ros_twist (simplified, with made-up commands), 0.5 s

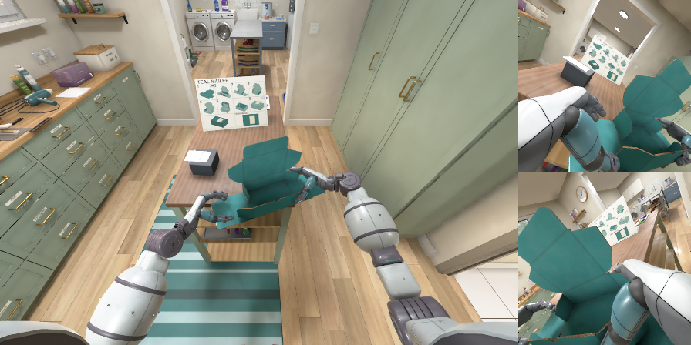R 636 -131 892, -27 88 -39, 96 29 -1, 119, tips 13 -21 144, 29 140 146, 6 142 145. L 524 135 896, 30 -85 -43, -94 -33 -1, 85, tips 21 -6 153, 30 -111 155, 6 -112 154. Base. Head 0 47. Camera 109 0 1546, 68 0 -73, 0 -100 0

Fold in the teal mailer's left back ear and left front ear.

right_twist: {linear: {x: 0.000, y: 0.000, z: 0.000}, angular: {x: 0.00, y: 0.00, z: 0.00}}
right_gripper: {position: 0.119}
right_thumb: {thumb_x: 0.000, thumb_y: 0.000, thumb_z: 0.000}
right_index: {index_x: 0.001, index_y: 0.001, index_z: 0.002}
right_middle: {middle_x: 0.000, middle_y: 0.000, middle_z: 0.000}
left_twist: {linear: {x: -0.013, y: -0.014, z: -0.003}, angular: {x: 0.00, y: 0.00, z: 0.02}}
left_gripper: {position: 0.072}
left_thumb: {thumb_x: 0.000, thumb_y: -0.007, thumb_z: 0.000}
left_index: {index_x: 0.000, index_y: 0.011, index_z: 0.000}
left_middle: {middle_x: 0.000, middle_y: 0.013, middle_z: 0.000}
cmd_vel: {linear: {x: 0.000, y: 0.000}, angular: {z: 0.000}}
head: {pan: 0.00, tilt: 0.00}
